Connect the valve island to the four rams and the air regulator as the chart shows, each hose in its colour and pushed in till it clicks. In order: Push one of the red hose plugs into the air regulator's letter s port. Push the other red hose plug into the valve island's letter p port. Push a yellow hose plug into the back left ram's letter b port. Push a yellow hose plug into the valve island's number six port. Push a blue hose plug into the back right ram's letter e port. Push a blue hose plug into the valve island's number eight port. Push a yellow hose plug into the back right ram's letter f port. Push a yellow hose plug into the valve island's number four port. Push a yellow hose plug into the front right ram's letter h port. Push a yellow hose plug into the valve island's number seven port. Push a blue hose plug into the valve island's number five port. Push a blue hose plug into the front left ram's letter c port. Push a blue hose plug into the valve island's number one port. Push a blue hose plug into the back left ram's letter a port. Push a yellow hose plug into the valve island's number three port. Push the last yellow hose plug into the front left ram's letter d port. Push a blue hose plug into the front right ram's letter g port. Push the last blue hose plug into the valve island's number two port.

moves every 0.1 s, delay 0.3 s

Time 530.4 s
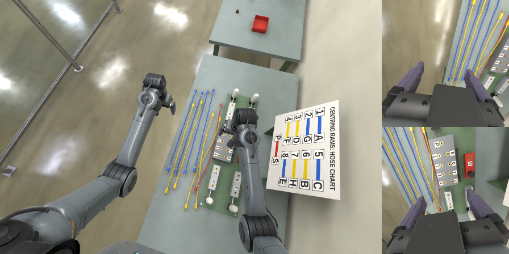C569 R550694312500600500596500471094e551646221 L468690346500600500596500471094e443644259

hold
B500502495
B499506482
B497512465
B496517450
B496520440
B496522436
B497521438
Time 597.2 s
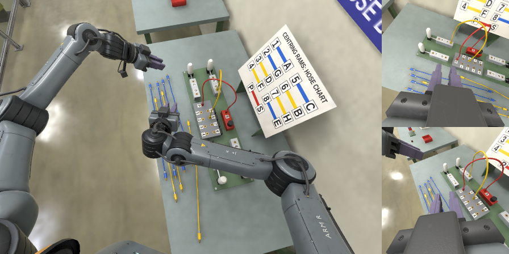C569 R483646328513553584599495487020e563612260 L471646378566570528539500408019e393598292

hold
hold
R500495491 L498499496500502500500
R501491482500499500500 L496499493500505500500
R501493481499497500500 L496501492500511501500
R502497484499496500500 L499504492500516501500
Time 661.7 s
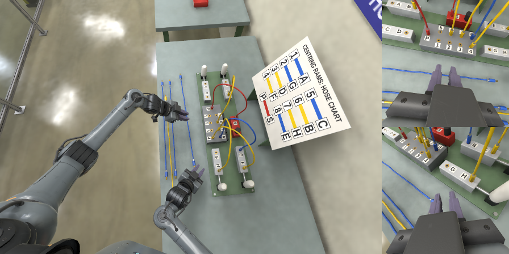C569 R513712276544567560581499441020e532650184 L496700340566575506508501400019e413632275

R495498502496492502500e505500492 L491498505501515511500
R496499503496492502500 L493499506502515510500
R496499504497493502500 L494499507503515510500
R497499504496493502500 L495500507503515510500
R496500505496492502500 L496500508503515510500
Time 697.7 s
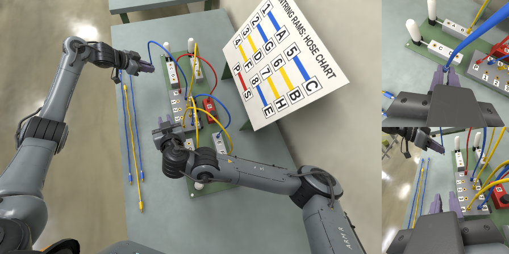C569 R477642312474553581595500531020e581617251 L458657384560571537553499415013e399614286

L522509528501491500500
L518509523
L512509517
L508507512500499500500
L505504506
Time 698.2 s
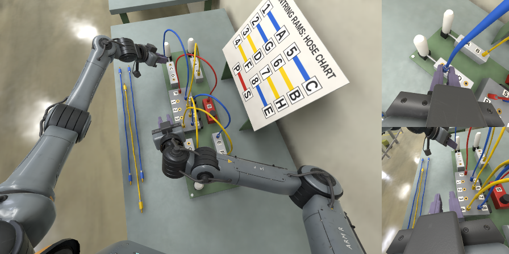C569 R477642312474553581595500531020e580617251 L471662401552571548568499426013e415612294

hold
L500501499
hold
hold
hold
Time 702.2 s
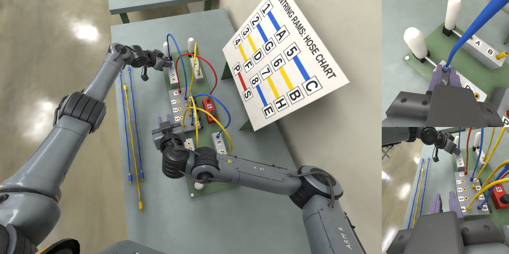C569 R477642312474553581595500531020e581617251 L474674405552571548569500427019e428606300

L487473488
L486460487
L489456490
L493460494
L496468496
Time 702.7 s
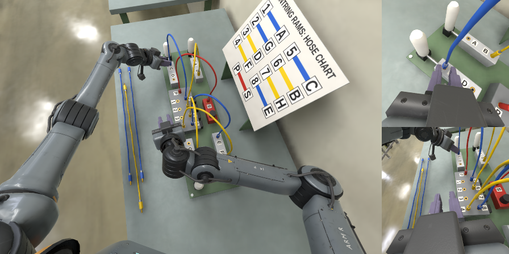C569 R477642312474553581595500531020e581617251 L471667402552571548569500427019e419611296

L498476497
L499485498
L499494500
hold
hold
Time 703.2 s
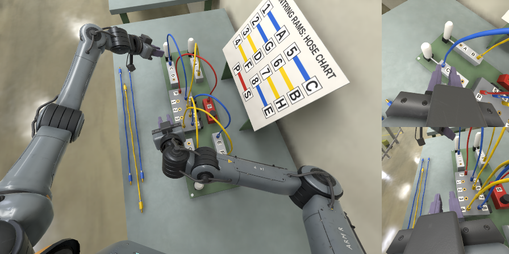C569 R477642312474553581595500531020e581617251 L467648398552571549569500427019e411610294

hold
R500499500 L500499500
R500495500e500494500 L500495500e500494500
R500489500e500488500 L500489500e500488500
R500484500e500482501 L500484501e501483500
R500480500e500481500 L500480500e501480500
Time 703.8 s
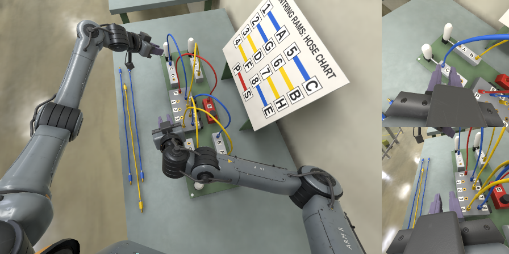C569 R477642312474553581595500531020e581617251 L467646398552571548569499427019e411609294

R500475500e499480499 L500475500e500477501
R500473500e499482498 L500473500e500477501
R500476500e499481499 L500476500e500478501
R500480500e500479500 L500479500e500479500
R500480500e500478501 L500480500e500479500
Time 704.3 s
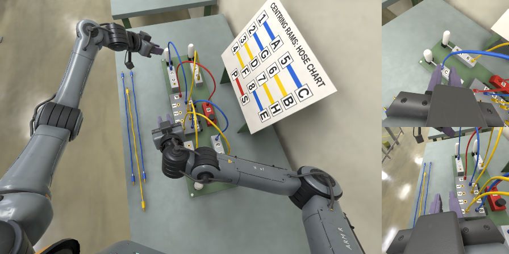C569 R477641312474553581595500531020e580619251 L467645398552571548569499427019e411610295

R500479500e500479500 L500479500e500479500
R500479500e500480500 L500479500e500479500
R500480500e500479500 L500480500e500479500
R500479500e500479500 L500479500e500479500
R500478500e500479500 L500478500e500479500
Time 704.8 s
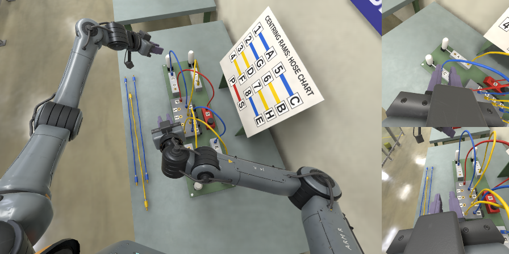C569 R477641312474553581595500531020e580619251 L467645398552571548569499427019e411610295

R500479500e500479500 L500479500e500479500
R500480500e500478501 L500480500e500479500
R500480500e500479501 L500480500e500479500
R500480500e500480500 L500480500e500480500
R500480500e500480500 L500480500e501480500
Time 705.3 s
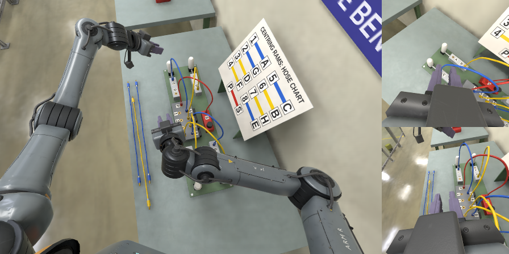C569 R477641312474553581595500531020e580619250 L467645398552571548569499427019e411610295

R500480500e500480500 L500480500e501480500
R500481500e500479501 L501482500e500480500
R500486500e501477502 L500486500e500481499
R500492500e501482502 L500491500e500487499
R500497500e501493501 Le500495500
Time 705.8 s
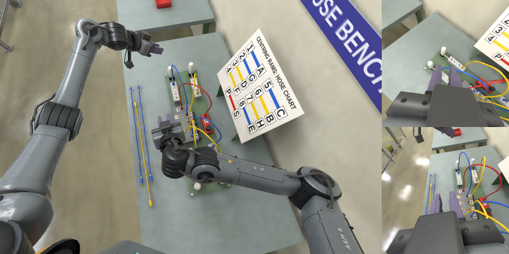C569 R477641312474553581595500531020e580619251 L467645398552571548569499427019e411610295

hold
hold
hold
hold
B499501500
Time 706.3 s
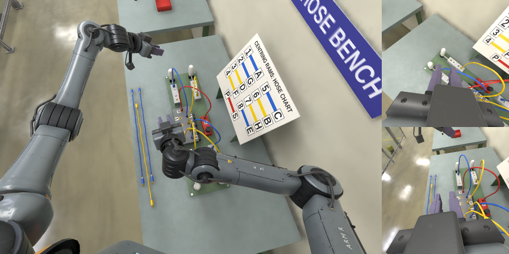C569 R477642312474553581595500531020e581617251 L467647398552571548569499427019e411609294

B495508500
B489520500
B482532500
B476542500
L498500499 B472548500
B471550500
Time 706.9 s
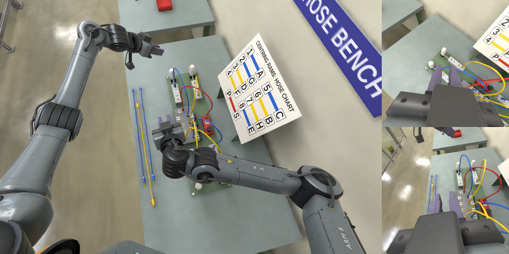C569 R478642312474553581595500531020e580617251 L467646398552570548569499427019e410609294

B472548500
B476543500
B481533500
B488521500
B495508500
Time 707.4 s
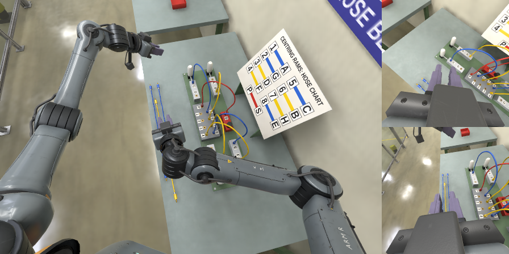C569 R477642312474553581595500531020e581617251 L467646398552571548569499427019e411609294

hold
hold
hold
hold
hold
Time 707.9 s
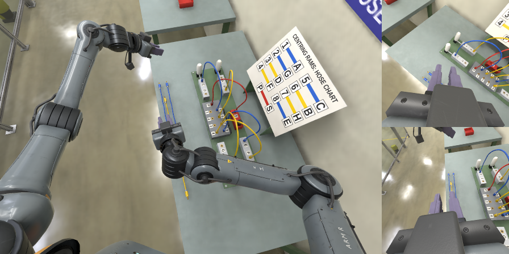C569 R477642312474553581595500531020e580617251 L467646398552571548569499427019e410609294

hold
R503495493 L499499494500503500500
R506491486 L498498489501506501500
R507494485 L499501488502511502500
R505498489499501500500 L501503490502516502500
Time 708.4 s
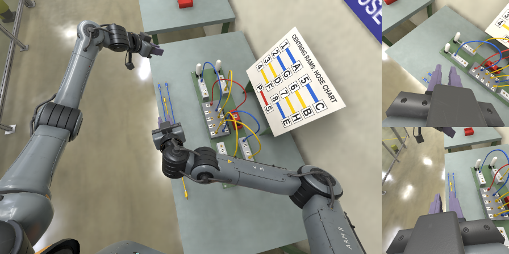C569 R477642312474553581595500531020e580617251 L467646398552571548568499427019e411609294

R504501492498501499500 L500504492501518504500
R504503492497501499500 L500505492501518506500
R504505491496501499500 L501507491501517509500
R504506491495501498500 L501508491501516511500
R503508492494501498500 L500509492501515511500
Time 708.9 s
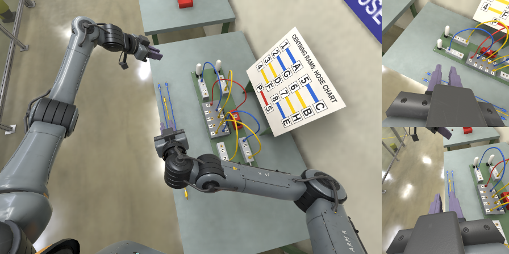C569 R480640305475555580595500530020e583618249 L466648392559573535547505412019e409606296

R504509492494501498500 L500510492502514512500
R505512491494500498500 L501511491504514512500
R505513491494500498500 L502512491505514512500
R504515491494501498500 L501515491507513512500
R504516492494501498500 L502515492508513511500
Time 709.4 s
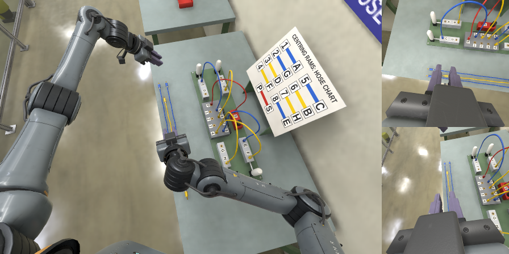C569 R483644301478564574596500529020e580630238 L467652388551583522517515403019e415597302

R504519491493501498500 L501518491508513510500
R504521491493501498500 L502518491509513510500
R505523491493501498500 L502521490510512510500
R505525491493501498500 L503522490510512509500
R505528490493501498500 L502525490510513509500
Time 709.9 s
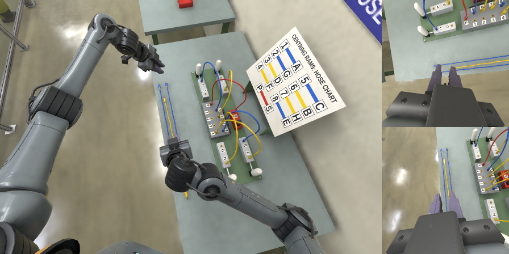C569 R485654296481573565596500527020e575640227 L468661383538590523488529405019e414600300

R505531490493501498500 L503526490511513508500
R506534490492501498500 L503529489510513508500
R505537490492501498500 L503532489509513509500
R504539490492500498500 L503532490508514510500
R505539491492500498500 L503532490506514511500
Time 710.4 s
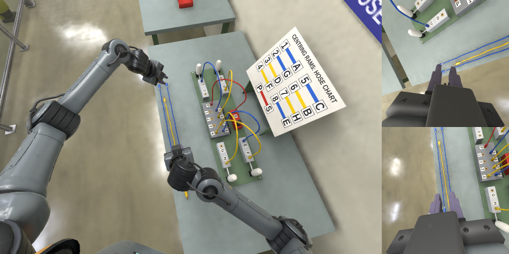C569 R488669291486582555597500526020e572645217 L469675377529590532459542419019e408608294

R504538491492501498500 L503532491505513513500
R504537492493501498500 L503532491504513513500
R504535494493501498500 L502529493504512513500
R503533494493501499500 L502527494503512514500
R502530494494501499500 L502525494503512515500
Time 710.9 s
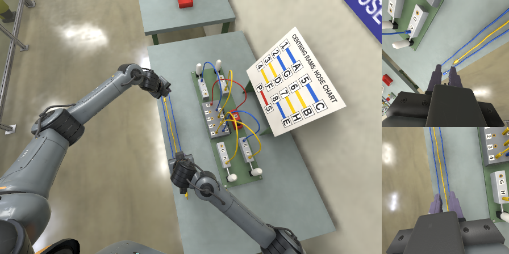C569 R490691285489590542597500525020e569648209 L471693372519591537431539438019e408613291

R503529495494500498500e493501500 L503523495504512514500
R503527496494500498500e492501502 L502522495505511514500
R502526497494501499500 L501522496506511514500
R502526496494501499500 L502522496507511514500
R501526496493500498500 L502522496508509513500
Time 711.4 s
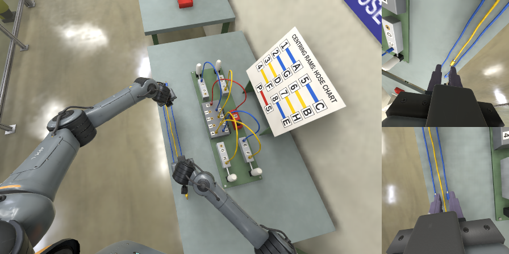C569 R492708282493595530597500523020e564649207 L472707368503592540411521459019e416616292

R501523497493500498500 L502520497509506511500
R501519498494500499500 L500517498509504509500
R501514499495500499500 L500512498508502506500
R500509499496500499500 L501508499506501503500
R500504500 L500504500504500501500
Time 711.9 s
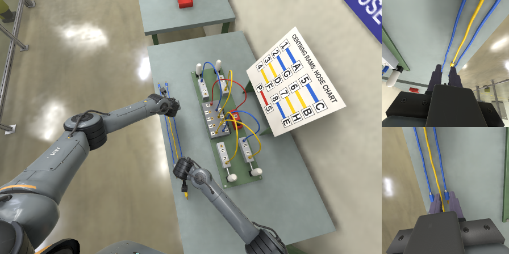C569 R493722281496598518597500523020e557650208 L473719367489584553403503476019e424619291

R500501500499500500500
hold
hold
R501508498
R502515496
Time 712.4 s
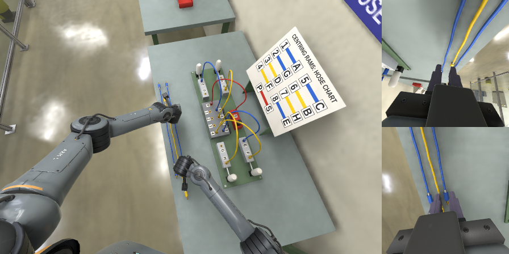C569 R493725280497599513597500523020e553650209 L473722366486579560403500477019e427621290

R502518495
R501517496
R501515496
R501511497
R502507499
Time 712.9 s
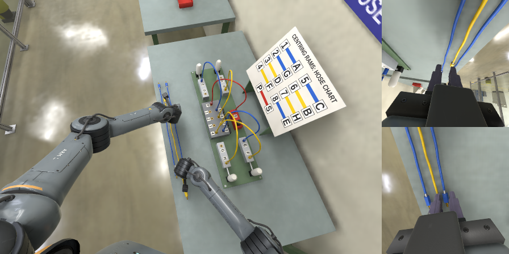C569 R493732279497599513597500523020e554650209 L473722366486579560403500477019e427621290

R502505500
R502505500
R501506500
hold
hold
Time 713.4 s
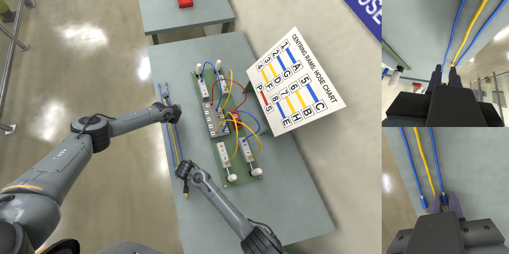C569 R494737278497599513597500523020e554650210 L473722366486579560403500477019e427621290

hold
R500500500500500500480
hold
hold
hold
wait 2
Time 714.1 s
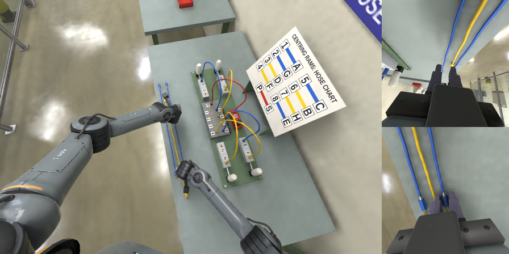C569 R494738278497599513597500523020e554649210 L473722366486579560403500477019e427621290

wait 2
R501495496
R502490490
R504491479
R506494470
R508496461
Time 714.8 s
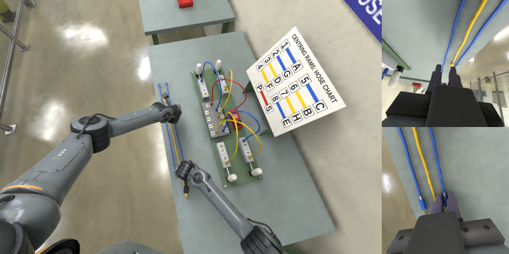C569 R494737277497599514597500523014e554650210 L473722366486579560403500477019e427621290

R509498455
R510499452 L501500499
R510500453e529495480
R509501454 L500500498
R509501455 L500500498
